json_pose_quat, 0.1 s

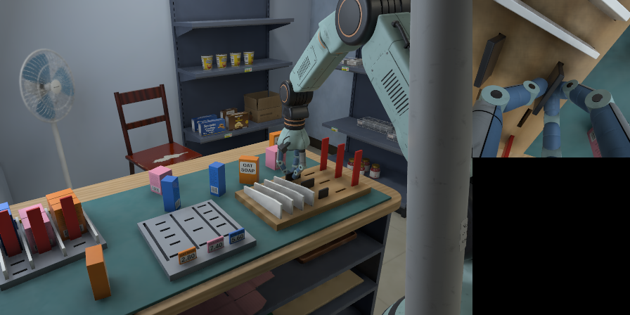R 493 -141 909, 0 0 -100, 100 -6 0, 3, tips 0 -13 146, 5 5 146, -7 5 145. Base. Camera -195 536 1378, 76 -52 -40, -57 -82 -3
{"arm": {"position": [0.493, -0.141, 0.909], "rotation": [0.001, 0.727, 0.687, 0.002], "gripper": 0.003, "thumb": [0.000, -0.013, 0.146], "index": [0.005, 0.005, 0.146], "middle": [-0.007, 0.005, 0.145]}, "base": [0.000, 0.000, 0.000]}

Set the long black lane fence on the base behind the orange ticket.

{"arm": {"position": [0.493, -0.141, 0.912], "thumb": [0.000, 0.003, 0.138], "index": [-0.011, -0.007, 0.134], "middle": [0.009, -0.006, 0.134]}}
